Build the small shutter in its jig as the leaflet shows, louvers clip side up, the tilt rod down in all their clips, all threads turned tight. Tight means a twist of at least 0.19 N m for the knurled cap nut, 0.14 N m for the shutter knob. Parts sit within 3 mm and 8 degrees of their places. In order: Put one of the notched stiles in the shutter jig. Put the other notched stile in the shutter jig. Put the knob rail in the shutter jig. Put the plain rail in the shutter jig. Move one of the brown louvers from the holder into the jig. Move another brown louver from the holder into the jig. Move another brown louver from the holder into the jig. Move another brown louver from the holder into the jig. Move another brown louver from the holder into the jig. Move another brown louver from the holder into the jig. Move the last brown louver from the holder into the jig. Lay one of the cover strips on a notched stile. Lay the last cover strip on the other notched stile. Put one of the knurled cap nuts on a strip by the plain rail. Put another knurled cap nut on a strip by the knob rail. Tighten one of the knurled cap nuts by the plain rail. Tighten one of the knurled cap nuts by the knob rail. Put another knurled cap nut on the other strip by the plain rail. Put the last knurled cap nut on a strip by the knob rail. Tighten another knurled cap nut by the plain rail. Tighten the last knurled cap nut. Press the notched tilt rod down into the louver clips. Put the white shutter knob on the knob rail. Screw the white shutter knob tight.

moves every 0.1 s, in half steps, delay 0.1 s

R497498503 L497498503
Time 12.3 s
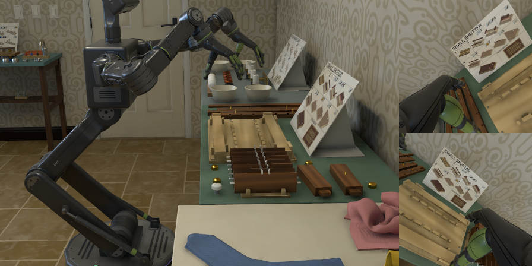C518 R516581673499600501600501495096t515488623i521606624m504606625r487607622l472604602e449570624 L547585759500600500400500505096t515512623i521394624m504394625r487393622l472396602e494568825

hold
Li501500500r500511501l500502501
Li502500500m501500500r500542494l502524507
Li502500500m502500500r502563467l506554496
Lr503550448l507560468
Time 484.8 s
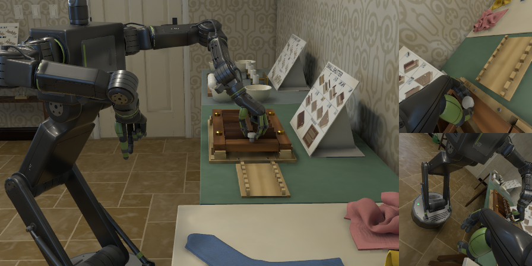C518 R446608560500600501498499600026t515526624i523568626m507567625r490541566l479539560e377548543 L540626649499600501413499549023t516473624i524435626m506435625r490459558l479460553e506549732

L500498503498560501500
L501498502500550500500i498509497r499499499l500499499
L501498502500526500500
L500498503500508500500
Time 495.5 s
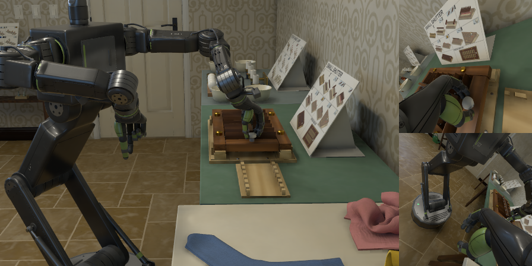C518 R445608560500600500498500600026t515526624i523568626m507567625r490541566l479539560e377548543 L540626650500600499427499431031t515476624i524431626m506430626r490460566l479461559e507555704

Li500506500m500506500
Lt500500499i500506500m500506500
Lt501495499i499503499m500503499
Lt501489497i499504498m500504497r500500498l500499498
L498498501500502500500t501482496i499505498m500505497r500500497l501500497
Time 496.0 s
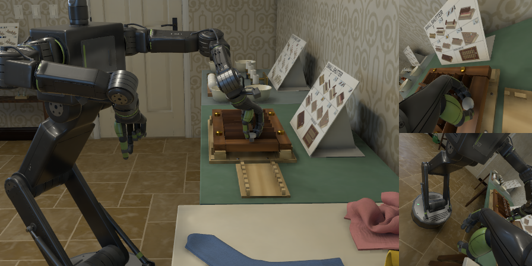C518 R446608559500600501498499600026t515526624i523568626m507567625r490541566l479539560e377548543 L540626649500600499427499432024t515475625i524436626m506436626r490460566l479461560e507555704

L500498503500532500500i499506498l501499497e505488519
L501498502500570500500t501485496i499507498m500506498r500500497l501499497
L500498503500588500500r500500497
L498498504500592500500m500507497r500500497l500500498e500484574
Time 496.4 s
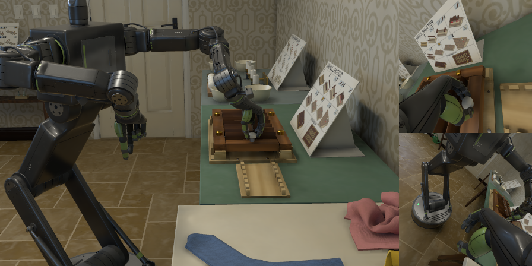C518 R445608559500600501498499600026t515526624i523568626m507567625r490541566l479539560e377548543 L540626649499600500408499461023t515472624i524436625m506435625r490460562l479460556e508552714

L500498503498594501500r500500497l500500498
L500498503498594501500e493490577
L498498501499594498500r500499497l500499498
L498498501499592498500
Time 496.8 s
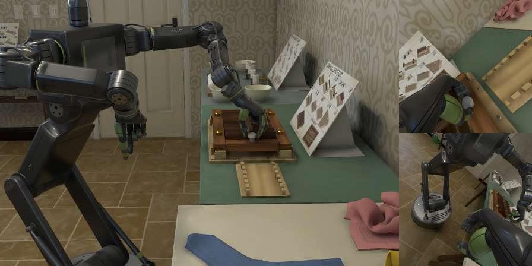C518 R446608560500600501498499600026t515526624i523568626m507567625r490541566l479539560e377548543 L540626649499600501405499530023t516472624i524436625m507435625r490460559l479460553e506550730

L498498504498580501500e490488542
L498498504498566501500r499499499l500499499e494476518
L500498503498558501500
L500498500498544501500
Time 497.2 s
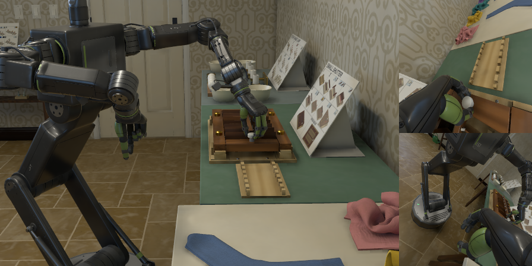C518 R446608560500600501498499600026t515526624i523568626m507567625r490541566l479539560e377548543 L540626650500600501437499578022t516472624i524435625m507435625r490458557l478458552e505546735

Lr500499499
L500496503499504498500
hold
L498498501500500500500
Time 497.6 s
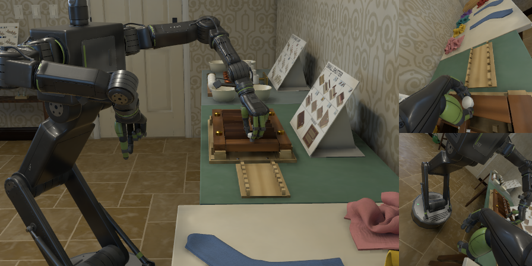C518 R446608560500600501498499600026t515526624i523568626m507567625r490541566l479539560e377548543 L540626650500600500448500586022t516472624i524435625m507435625r490457556l478458551e505547736

hold
hold
L498496501500494500500t500493498i499504499m500503499
L498494501500484500500t501500500i500501500m500501500
L496492501500464500500t500502500i500498500m500498500e502512499
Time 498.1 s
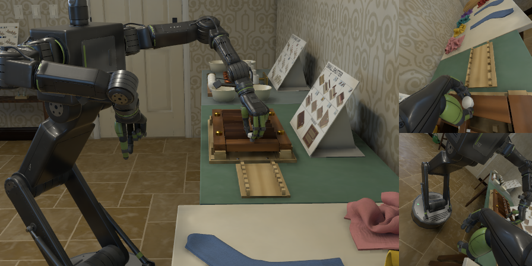C518 R446608560500600500498499600026t515526624i523568626m507567625r490541566l479539560e377548543 L540626650500600500447500585023t516473624i524435625m507435625r490457556l478458551e505546736

L497488500500444500500t501504500i500496500m500496500e503532497
L498488501500430500500i500496500
L500492503500418500500t500502500i500496500r500500501l500500501
L500492500500410500500i500498500r500500503l501502503
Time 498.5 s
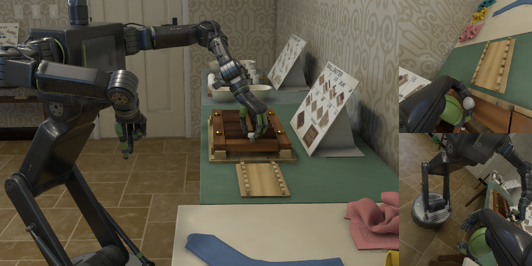C518 R446608560500600500498500600026t515526624i523568626m507567625r490541566l479539560e377548543 L540624650499600500415499552031t516477624i524431626m507431625r490457556l478458551e506551733

L500496500502408499500r500501503l501503504e512506429
L500500500502408499500r500502507l500501504
L497502500500408500500l500500503e508510417
L497506503501408502500r500500504l500500503
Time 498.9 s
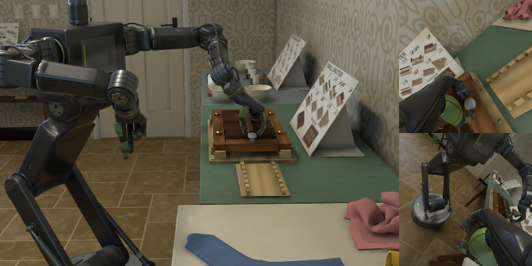C518 R446608559500600501498499600026t515526624i523568626m507567625r490541566l479539560e377548543 L541623649500600499400500494032t516477624i524430626m507430625r490459560l479460555e508553722

Re503502500 L497510503503408500500r500500502e495512411
L496512501501426502500r500500502l500500502e494510428
L497504500501462502500
Ll501500501
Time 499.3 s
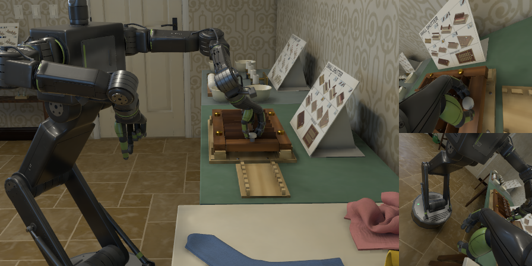C518 R446609559500600501498499600026t515526624i523568626m507567625r490541566l479539560e377548543 L540626649500600499426499433032t516477624i524430626m507430625r490460565l478460559e507556705

L498498504500500500500
hold
hold
hold
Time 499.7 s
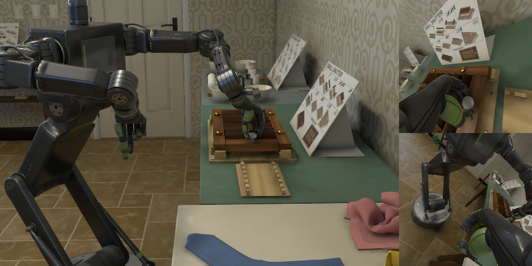C518 R446608559500600501498499600026t515526624i523568626m507567625r490541566l479539560e377548543 L540626649500600499427499432032t516477624i524430626m507430625r490459566l479460559e507556704

hold
L501498502
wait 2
L500498503
hold
Lt499495500i499505500m500505500
Li499506500
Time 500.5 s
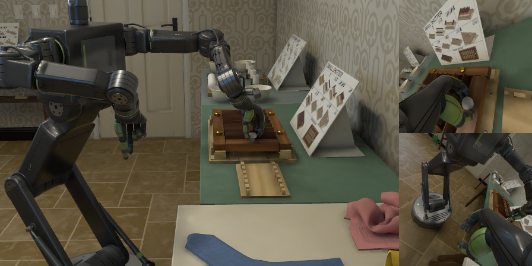C518 R446608559500600501498499600026t515526624i523568626m507567625r490541566l479539560e377548543 L541626649499600499427499432032t516477624i524430626m507430625r490459566l479460559e507556704

Li500506500m500505500
Lt500501500i500506500m500500499
Lt500497499i500502499m500502499
Lt501490498i499503499m499505499r500500498l500500499
L498500501500504500500t501487497i499503498m499506498r500500497l500500497
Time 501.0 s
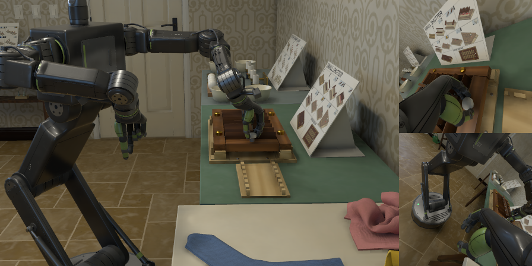C518 R446608559500600501498499600026t515526624i523568626m507567625r490541566l479539560e377548543 L541626649499600499427499432025t515475624i524436626m507434625r490459566l479460559e507556704

L498498501500534500500t501489498i499504499
L498498504500572500500i499505499r500500497l501500498
L498498504499590498500t500490498r500500497l501499498e504480572
L498500504497592500500t499489497i500506498l501499498
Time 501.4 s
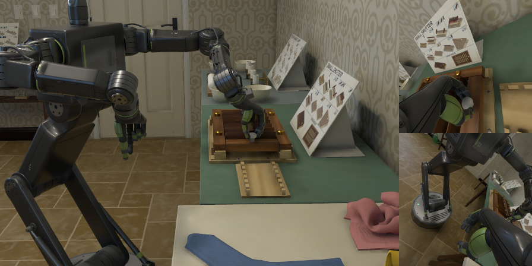C518 R446609559500600501498499600026t515526624i523568626m507567625r490541566l479539560e377548543 L541626649499600500411499454023t516473624i523435625m506435625r490460563l479460556e508554711

L498500504498594501500t498487497i500507498m500506498r500500497l500500498
L498500504500594500500t498486496i499507498m500507498l500500498e492488573
L498500504500594500500r500499497l500500498
L498500504500592500500l500499498
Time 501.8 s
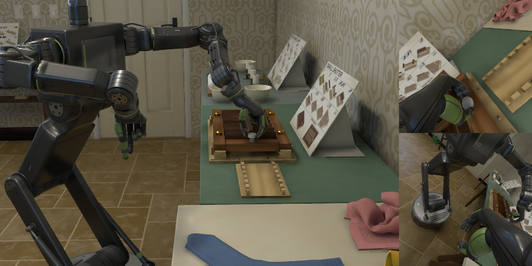C518 R446608559500600501498499600026t515526624i523568626m507567625r490541566l479539560e377549543 L540626649499600500403499523022t516473624i524436625m506435625r490460559l479460554e507551727

L498500504498580501500r500499498e492490535
L498500504498568501500e496480514
L500500503498558501500r499499499l500499499
L501498504498540501500
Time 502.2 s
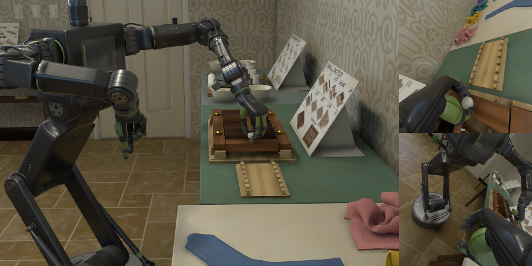C518 R446608560500600501498499600026t515526624i523568626m507567625r490541566l479539560e377548543 L540626649500600501438499579022t516472624i524436625m506435625r490459557l479459552e505547736

hold
L500498503500502500500
hold
Lt498488497r500499499
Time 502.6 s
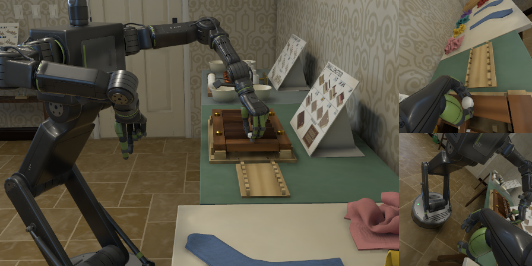C518 R446608559500600501498499600026t515526624i523568626m507567625r490541566l479539560e377548543 L540626649500600501448499586022t516472624i524436625m506435625r490458556l478458551e505547736

L500498503500496500500t499495499i500503499m500503499
L500498503500490500500t500501500i500499500m500499500r500501500
L498496501500470500500t500502500i500497500m500497500r500501501e502508496
L498490501500448500500t500503500i500496500m500496500e501526502
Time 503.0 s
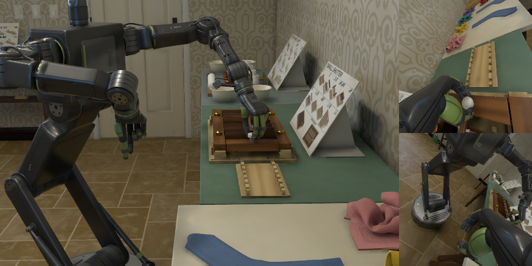C518 R446608559500600501498499600026t515526624i523568626m507567625r490541566l479539560e377548543 L540626649500600501439499579026t516474624i524434626m506433626r490458556l478458551e505548736

L500488503500430500500t500503500e504530492
L500490503500418500500t500501500i500497500r500500502l500501501e509520467
L499490498499412498500e513510446
L499494496502410499500r500501506l501502505e512506429
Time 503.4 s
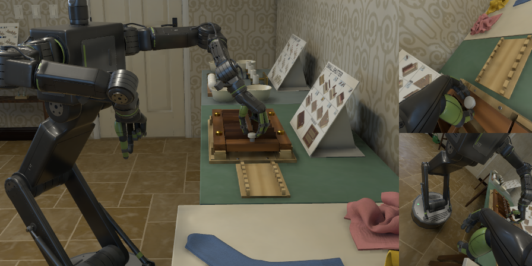C518 R446608560500600500498500600026t515526624i523568626m507567625r490541566l479539560e377548543 L540623650499600499405500532031t516476624i524430625m506430625r490459558l478459552e506552731

L499500498502408499500l500501503
L497500500500408500500t499500500m501500500r500500503l501502504e508508417
L496504501500408500500r500500502l501502503
L498508501501408502500r500500502l501501503e497512410
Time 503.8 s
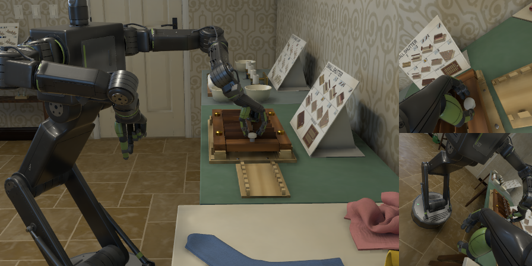C518 R446608559500600501498499600026t515526624i523568626m507567625r490541566l479539560e377548543 L541624649500600499404500472031t515476624i524430625m506430625r490459563l479461556e508554719

L497512503501420502500r500500502e494512423
L497506500501456502500r500500502
L497502503501486502500l500500501
hold
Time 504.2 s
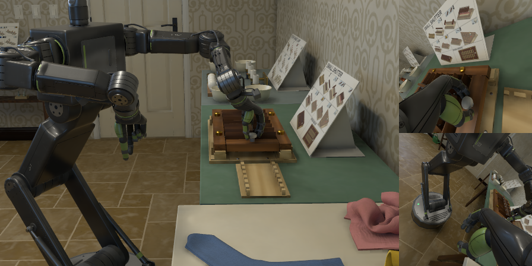C518 R446609559500600501498499600026t515526624i523568626m507567625r490541566l479539560e377548543 L541626649499600499427499431032t515476624i524430625m507430625r490459566l479461559e507556705

hold
Lt500495500i500505500m500505500
hold
Lt500495500i500505500m500506500
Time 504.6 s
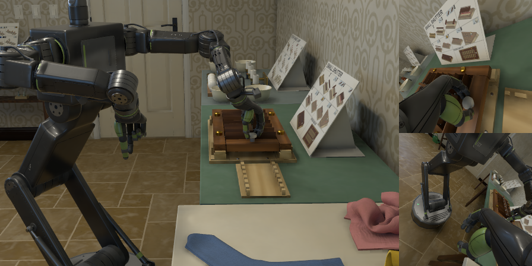C518 R446608559500600501498499600026t515526624i523568626m507567625r490541566l479539560e377548543 L540626650499600499427499431027t515474624i524432626m507433626r490459566l479462559e507556705

Lt500501500i500506500m500501500
Lt501495499i499502499m500503499
Lt501489497i499504498m499505497r500500498l500499498
Lt501486496i499504498m499506497r500500497l501500497
Lt501489497m500504498r500500497l501499497
L500498503500512500500m500505499r500500497l501499497
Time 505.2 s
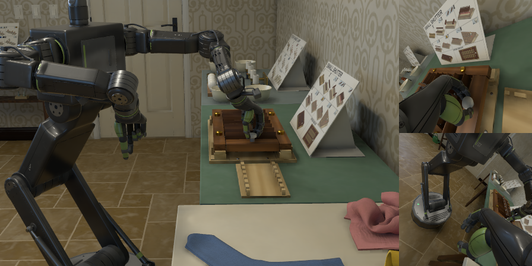C518 R446608559500600501498499600026t515526624i523568626m507567625r490541566l479539560e377548543 L540626649499600499427499432023t515473624i524435625m506435625r490459563l479461556e507556705

L500498503499548498500r500500497
L500498503499580498500r500500497l500500498
L498498504500590500500t500489497i499505499m500505498r500500497l500500498e504484572
L497498503500592500500t500487497i499506499m500506498l500500498
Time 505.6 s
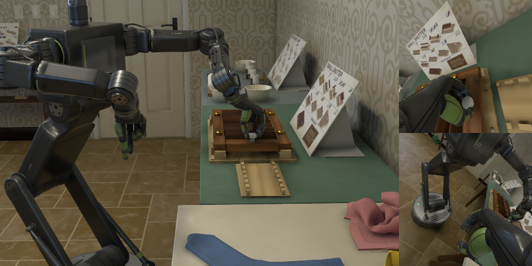C518 R445608559500600501498499600026t515526624i523568626m507567625r490541566l479539560e377548543 L540626649500600500405499467023t516473624i524435625m506435625r490459560l479460554e508555712

L498498501498594501500t500486496i499507498r500499497l500499498e495488576
L498498501498594501500m500507497
Re501500502 L498498501498594501500t499486496l500499499e490490564
L497498503497588500500r500499499l500499499
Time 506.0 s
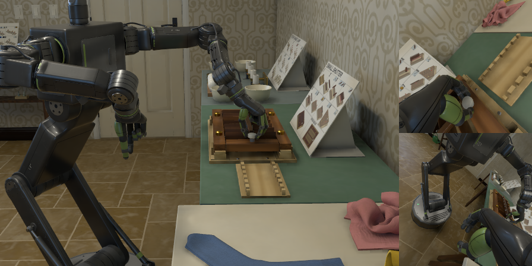C518 R446608560500600501498499600026t515526624i523568626m507567625r490541566l479539560e377548543 L540626649499600501411499545023t516472624i524435625m506435625r490459557l478459551e506551732

L497498503497576500500m500506498e493486529
L500498503500566500500
L501498502500556500500
L501496502497532500500e500496500
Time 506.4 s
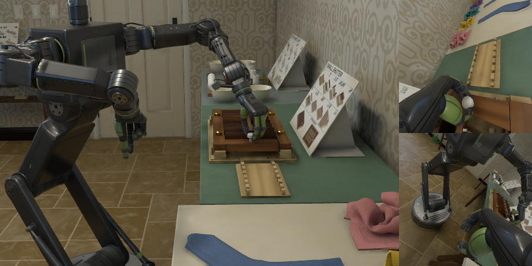C518 R446608560500600501498499600026t515526624i523568626m507567625r490541566l479539560e377548543 L540626649500600501441499581023t515472624i524435625m506435625r490458556l478458551e505549736

hold
hold
hold
hold
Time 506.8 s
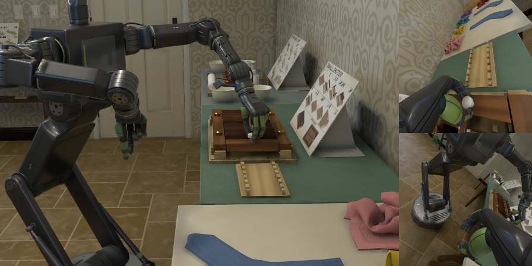C518 R446608560500600501498499600026t515526624i523568626m507567625r490541566l479539560e377548543 L540626649500600500448500586023t515472624i524435625m506435625r490458556l478458551e505548737

hold
L496496501
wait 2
Lt499487497r499499499
L498496501500494500500t500494499i500503500m500503499
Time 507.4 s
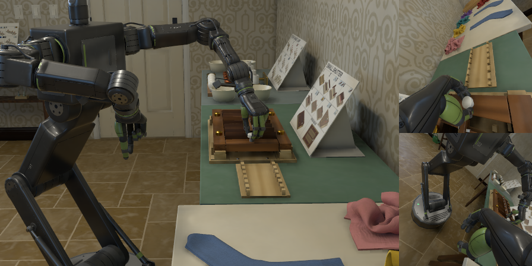C518 R446608560500600500498499600026t515526624i523568626m507567625r490541566l479539560e377547543 L540626649500600500448500586023t515472624i524435625m506435625r490458556l478458551e505548737

L497494503500484500500t500501500i500499500m500499500r500501500
L497490503503464500500t500502500i500497500m500498500r501501501
L498488501502442499500t500503500i500497500m500497500
L500488500499426498500
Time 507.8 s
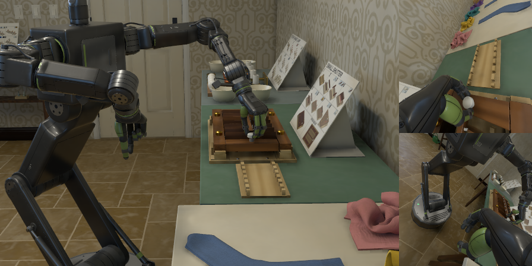C518 R446608560500600500498500600026t515526624i523568626m507567625r490541566l479539560e377547543 L540625650499600501432499574027t515474624i524433625m506433625r490458557l478458551e505548736

L500490500500416500500i500499500m500498500r500501502l500501501
L498494501500410500500i500499500r499500504l501502505
L498498501500408500500i500499500m500499500r499501503l500501504e511504427
L498502501500408500500r500501506l500501503
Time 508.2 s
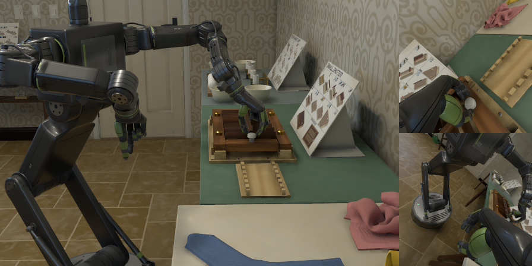C518 R446608560500600500498500600026t515526624i523568626m507567625r490541566l479539560e377547543 L540623650500600499402500518031t514476624i524431625m506431625r490459560l479460554e507550729

L498502501503408500500r500501505l500501504
L498506501501408502500r500500504l501501504
L497512503501408502500r500500502l501500503e496520416
L497512503501428502500
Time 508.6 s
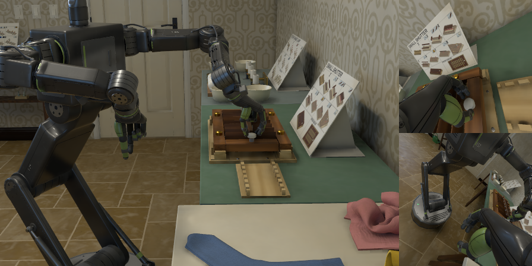C518 R446608559500600501498499600026t515526624i523568626m507567625r490541566l479539560e377548543 L540625650500600499418499443031t514476624i524431625m506430626r490460565l479461559e508554708

L496504501502466499500l500500501
hold
L498498504
hold
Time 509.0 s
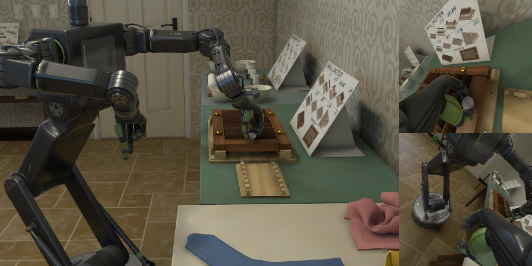C518 R445608559500600501498499600026t515526624i523568626m507567625r490541566l479539560e377548543 L540626649500600499427500432031t514476624i524431625m506430626r490460566l479461559e507555704

Lt501495500i500505500m500505500
hold
Lt500495500i500505500m500506500
Lt500499500i500501500m500501500
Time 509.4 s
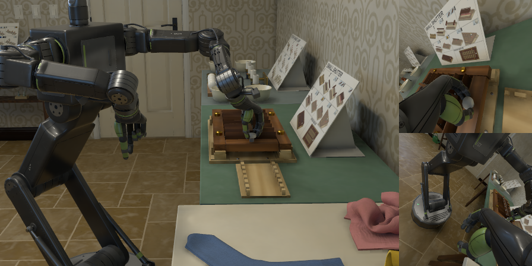C518 R446608559500600501498499600026t515526624i523568626m507567625r490541566l479539560e377548543 L540626649500600499427500432024t515473625i524435626m506434626r490460566l479461559e507555704

Lt501491498i499504499m500504498r500500499l500500499
Lt502483495i498508497m500508496r500500497l501500497
Lt503477492i498511496m500511495
Lr500500497l501499497
L500498503498520501500t502478493i499512497m499511496r500500497l501500497
L503500503498558501500r500500497l500500498
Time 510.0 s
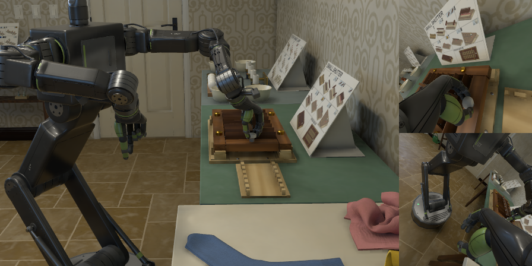C518 R446608559500600501498499600026t515526624i523568626m507567625r490541566l479539560e377548543 L540626649500600499426500433022t515471624i524435625m507435625r490460562l479461556e507555704

L503500503500586500500r500500497l500500498
L501500504500592500500e502486573
L500500503500594500500r500499497l500499498
Re506498501 L500500503500594500500e495488576
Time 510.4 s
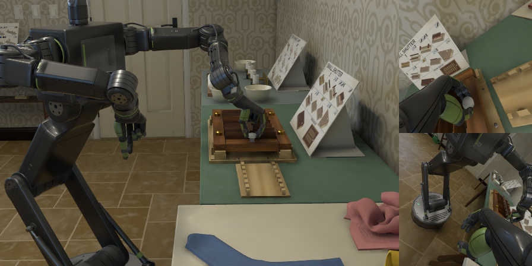C518 R446608559500600501498499600026t515526624i523568626m507567625r490541566l479539560e377547543 L540626649499600500400499498021t516472624i524436625m505436625r491460558l479460553e508552721

L500500503498594501500
L500500503498594501500r499499499l500499499e489492560
L498500504497586500500
L498500504498572501500e493482523
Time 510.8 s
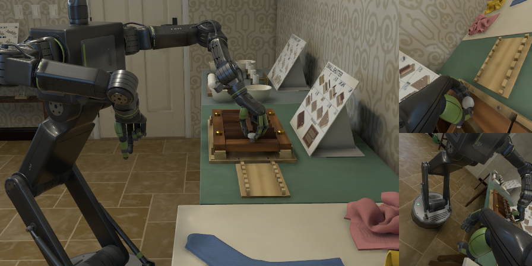C518 R446608560500600501498499600026t515526624i523568626m507567625r490541566l479539560e377547543 L540626649500600500422499562021t516472624i524436625m505436625r490459557l478459552e505550735

L498500504500562500500r500498499l500499499
L498500501500550500500
L500500503498526501500
hold
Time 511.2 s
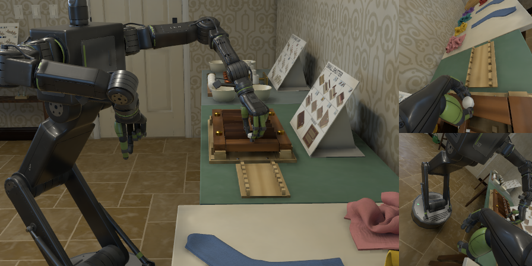C518 R446608559500600501498499600026t515526624i523568626m507567625r490541566l479539560e377547543 L540626649500600501448499585021t516472624i524436625m505436625r490457556l478458551e505547736

hold
L498498501500494500500t500481494i498510497m500508497
L498498501500484500500t500492498i499504499m500504499
L498494501502464499500t500501500i500499500m500499500e502510496
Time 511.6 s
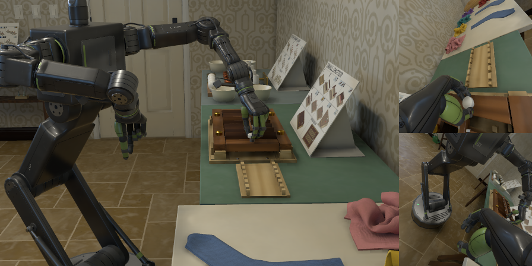C518 R446608559500600501498499600026t515526624i523568626m507567625r490541566l479539560e377547543 L540626649499600500444500583022t515472624i524436625m506435625r490457556l478458551e505547736

L498490501502442499500t501503500i500497500m500497500e503528495
Re503500500 L500488503500426500500t501504500i500495500m500496500e506526485
Re503500500 L501488502499416498500e508514463
L499492498499410498500i500497500r500501501l500500501e512508442
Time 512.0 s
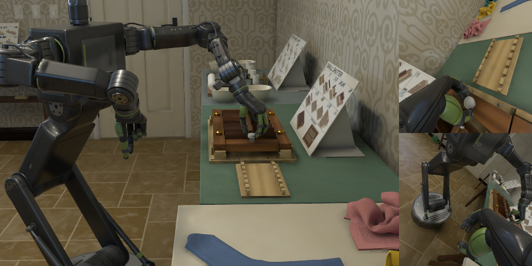C518 R446608560500600500498500600026t515526624i523568626m507567625r490541566l479539560e377547543 L541624650499600500410499543031t515476624i524431626m506431625r490457556l478458551e506552733

L497496497500408500500r500502504l500502504e512506429
L499498498500408500500r500501503l500501503
L498500501501408502500m501499500r500501506l500501504
L497506503501408502500r500501505l500500503e501510412
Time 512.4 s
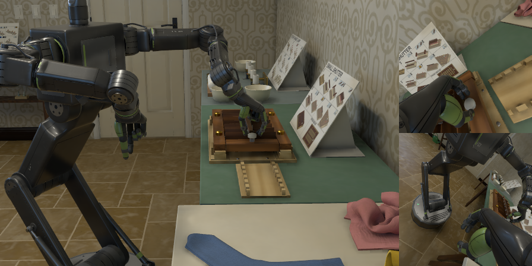C518 R446608559500600501498499600026t515526624i523568626m507567625r490541566l479539560e377547543 L541624650500600499403499474032t515477624i524429626m506430626r490459560l478459554e508555718

Re504508499 L497510500503410500500i499501500r500500504l500500503
L497510500503430500500r500500502
L496504501500466500500r500500502l501500501
L498500504l501502502
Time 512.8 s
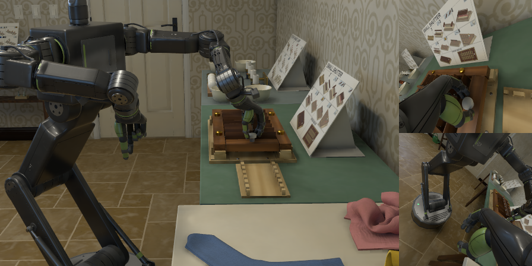C518 R446609559500600501498499600026t515526624i523568626m507567625r490541566l479539560e377548543 L541626649500600499426499432032t515477624i524430626m506430626r490459564l478459557e507557706

hold
Ll500500501
Ll500500501
hold
